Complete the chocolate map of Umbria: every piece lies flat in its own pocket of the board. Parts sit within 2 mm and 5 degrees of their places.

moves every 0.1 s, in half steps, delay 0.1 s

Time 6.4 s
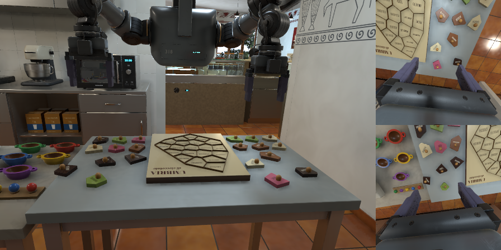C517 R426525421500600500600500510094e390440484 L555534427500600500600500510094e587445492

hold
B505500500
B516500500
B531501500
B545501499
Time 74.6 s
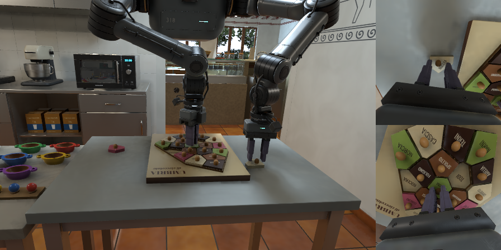C517 R501579445500600500558500581014e436479433 L554584425500600500400500502033e601465454

hold
hold
hold
R500496500 L500496500500500500496
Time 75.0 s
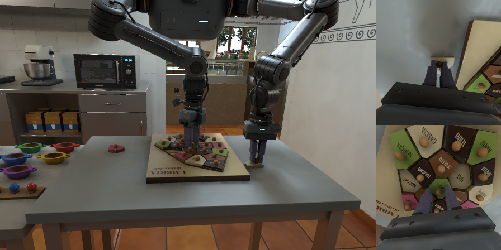C517 R501580445500600500558500581033e436479433 L554584425500600500400500502014e601465454

R498484500 L498478500
R492474498 L492456500500504500500
R467474499 L465442503500516500500e491464486
R438482502500498500500 L431440508500530500500e471462474
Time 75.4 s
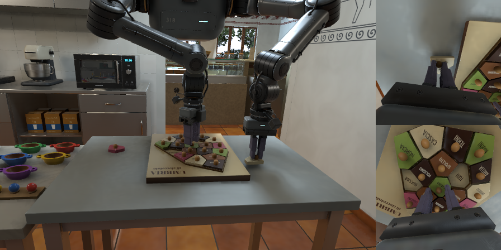C517 R500576445500600500558500581033e435477432 L554579425500600500400500503014e602462454

R410490502 L400458512500544500500e441478461
R397496504500496500500 L385478513500552500500e415490454
R391500504500496500500 L379492514500554500500
R393502505500496500500e398478522 L378498516500552500500
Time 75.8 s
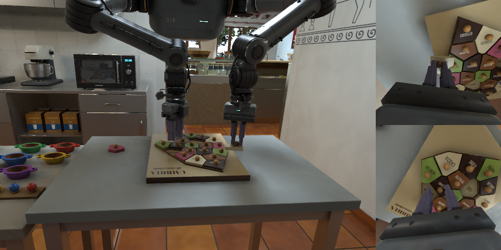C517 R483574446500600500557500582033e417474432 L534570427500600500406500534014e590457446

R393500503e398472528 L378500516500552500500
R394500501500496500500e398476538 L381500515500554500500
R391500502e398478549 L382500517502554500500
R393502505500498500500e401476557 L387502516500550500500
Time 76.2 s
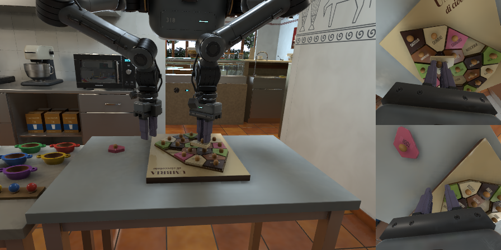C517 R459574446500600500554500584033e394469439 L507570431500600500427500568014e567458439

R399506504500496500500e412480562 L408506512500540502500
R407514504e427482559 L433512509500530502500
R433520501500498500500 L467522503500516500500
R457520499 L487526502
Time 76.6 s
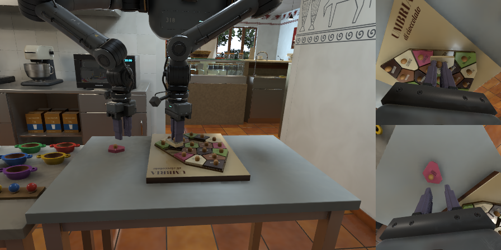C517 R437575447500600500552500585033e375464452 L487571433500600500452500588014e547459439

R482516500 L500518500
R496508501 L502508498
hold
hold
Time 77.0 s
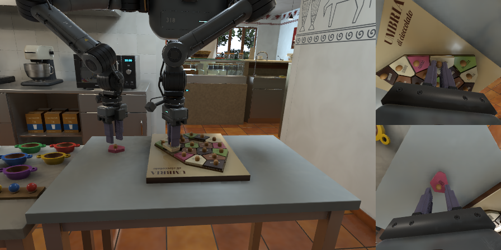C517 R431579447500600500552500585033e371464456 L485575434500600500454500589014e544462440

hold
R502512498 L500508500500502500500
R502524498 L500516500e501522504
R502526500 L502518500e507528506
